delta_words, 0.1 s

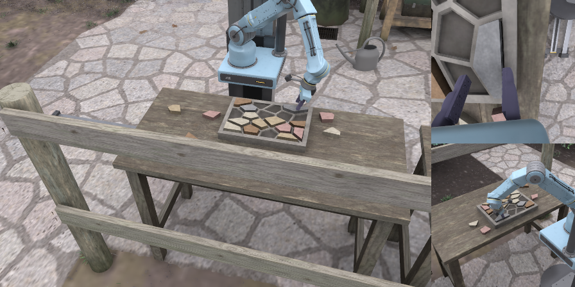R 319 1104 1421, -35 94 3, 13 2 99, 46. Base. Camera 1184, -4 69 72, 100 6 0

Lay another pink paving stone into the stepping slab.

R right 27 up 2 near 8 tipnear 4 cw 12 tipright 3 open 26 B500500500
